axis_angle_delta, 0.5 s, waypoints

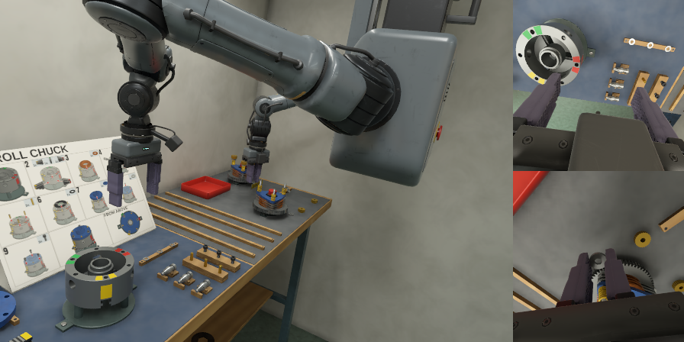R 505 -371 950, 1 0 -100, -49 -87 0, 20. L 447 293 1074, 0 0 -100, 0 -100 0, 94. Base. Camera -107 831 1376, 43 -86 -28, -87 -48 14

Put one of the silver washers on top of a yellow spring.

right position: -5.3 3.4 3.6; rotation: 0.37 0.93 0.06 0.5; gripper: 1.2
left position: 0.0 0.0 0.0; rotation: 0.99 0.06 0.08 0.1
base: 0.0 0.0 0.0
